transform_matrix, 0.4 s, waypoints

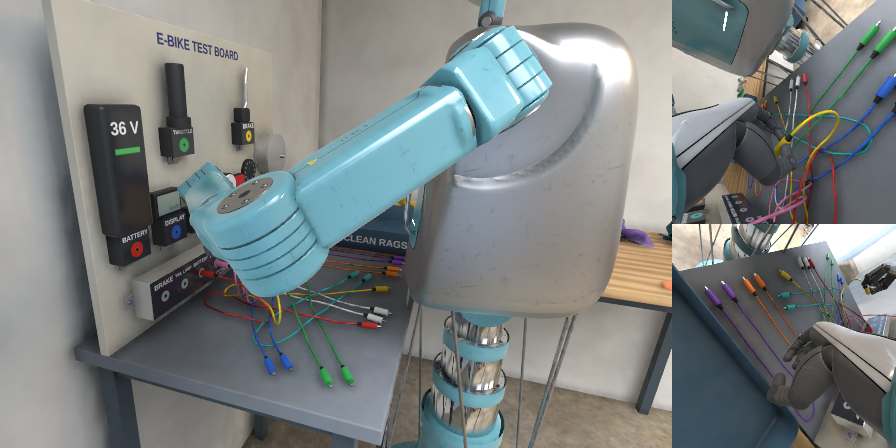R 357 -319 89, 17 -29 -94, -13 94 -31, 12, tips 17 28 106, 18 66 108, 6 43 74. L 399 123 102, 21 -27 -94, 78 62 0, 1, tips 18 -35 105, 18 -57 107, 7 -45 62. Base. Camera 92 738 429, 26 -92 -30, -96 -29 4
right matrix: -0.976 -0.128 0.175 0.357 -0.175 0.942 -0.287 -0.319 -0.128 -0.311 -0.942 0.089; gripper: 0.012; thumb: 0.017 0.028 0.106; index: 0.018 0.066 0.108; middle: 0.006 0.043 0.074
left matrix: -0.585 0.783 0.213 0.399 0.735 0.622 -0.270 0.123 -0.344 -0.002 -0.939 0.102; gripper: 0.001; thumb: 0.018 -0.035 0.105; index: 0.018 -0.057 0.107; middle: 0.007 -0.045 0.062
base: 0.000 0.000 0.000

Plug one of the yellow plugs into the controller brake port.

right gripper: 0.013; thumb: 0.017 0.027 0.107; middle: 0.006 0.044 0.075
left matrix: -0.785 0.551 0.283 0.435 0.517 0.834 -0.191 0.157 -0.341 -0.004 -0.940 0.106; gripper: 0.000; thumb: 0.019 -0.044 0.101; index: 0.020 -0.047 0.101; middle: 0.007 -0.045 0.063
